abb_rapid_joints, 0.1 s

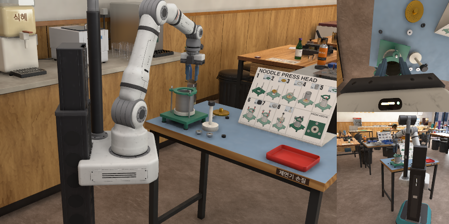R joints -53 19 94 0 67 -7, 371 417 216, 0 0 -100, 87 -49 0, 34. Torso joints 392. Base. Camera 49 -1415 656, 11 94 -32, 99 -11 3
MoveAbsJ [-53.2,18.8,94.1,0.1,67.0,-7.4], vmax, fine, tool0;
g_MoveTo 33.8;
Set_torso [391.6];
Set_base [0.0,0.0,0.0];

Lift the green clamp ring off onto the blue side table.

MoveAbsJ [-49.2,14.6,100.6,0.3,65.3,-19.9], vmax, fine, tool0;
Set_base [0.3,0.0,0.0];
